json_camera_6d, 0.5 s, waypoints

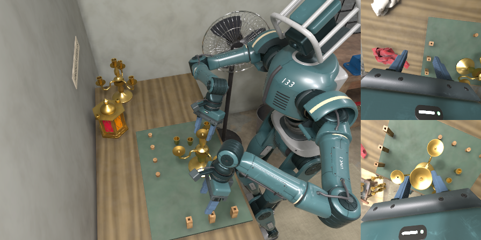R 89 55 1120, -22 85 47, -75 -46 48, 52. L 82 251 880, -26 77 58, -12 -62 77, 66. Base. Camera 1081, -3 -70 -72
{"right": {"position": [0.089, 0.055, 1.120], "rotation": [-0.630, 0.246, -0.737, -0.746, -0.457, 0.485], "gripper": 0.052}, "left": {"position": [0.082, 0.251, 0.880], "rotation": [-0.959, -0.131, -0.251, -0.117, -0.623, 0.773], "gripper": 0.066}, "base": [0.000, 0.000, 0.000]}

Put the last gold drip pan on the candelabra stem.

{"right": {"position": [0.089, 0.055, 1.120], "rotation": [-0.630, 0.247, -0.737, -0.746, -0.457, 0.485], "gripper": 0.066}, "left": {"position": [0.081, 0.251, 0.880], "rotation": [-0.959, -0.131, -0.251, -0.117, -0.623, 0.773], "gripper": 0.066}, "base": [0.000, 0.000, 0.000]}
